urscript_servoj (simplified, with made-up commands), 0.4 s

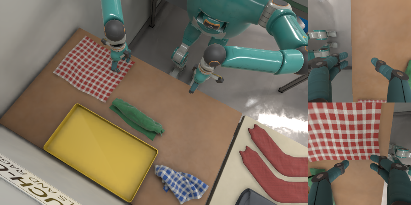R joints 129 71 -87 83 105 -90 -140, 595 -254 870, -1 0 -100, -100 0 1, 50, tips 0 -34 145, 12 33 147, -12 33 146. L joints 139 57 -90 97 -69 86 68, 518 81 893, 1 -1 -100, 100 -1 1, 55, tips 0 37 145, 12 -36 146, -12 -36 147. Torso joints 311. Base. Camera 938 52 1669, -31 -10 -95, -49 87 7
right: servoj([2.2451, 1.2340, -1.5239, 1.4479, 1.8403, -1.5761, -2.4497])
right: rq_move(154)
right: set_thumb([0.000, -0.034, 0.145])
right: set_index([0.012, 0.033, 0.147])
right: set_middle([-0.012, 0.033, 0.146])
left: servoj([2.4266, 0.9961, -1.5630, 1.6963, -1.2111, 1.4992, 1.1828])
left: rq_move(143)
left: set_thumb([0.000, 0.037, 0.145])
left: set_index([0.012, -0.036, 0.146])
left: set_middle([-0.012, -0.036, 0.147])
set_torso([0.311])
set_base([0.000, 0.000, 0.0000])

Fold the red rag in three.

right: servoj([2.1889, 1.2541, -1.5570, 1.2690, 1.8185, -1.5369, -2.6647])
right: rq_move(153)
right: set_middle([-0.012, 0.033, 0.147])
left: servoj([2.4232, 0.9952, -1.5643, 1.6964, -1.2124, 1.4966, 1.1826])
left: rq_move(142)
left: set_index([0.012, -0.036, 0.147])
set_torso([0.313])
